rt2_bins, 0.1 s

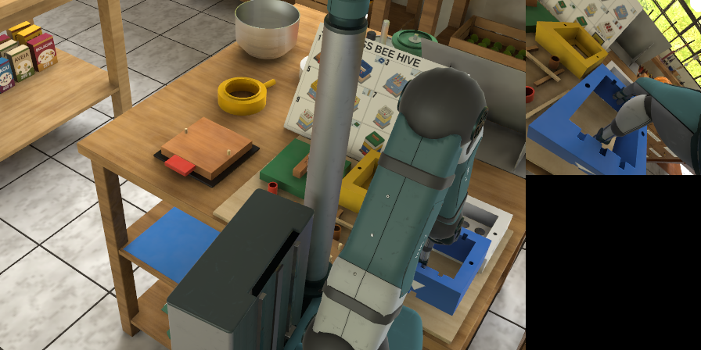R 99 441 115, 0 2 -100, 12 99 2, 84, tips 17 1 126, 21 101 126, 5 99 127. Base. Camera 163 -486 1053, -33 68 -66, 88 47 4

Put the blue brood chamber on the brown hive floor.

0 120 137 136 128 128 133 0 128 128 128 128 128 128 128 128 128 128 128 128
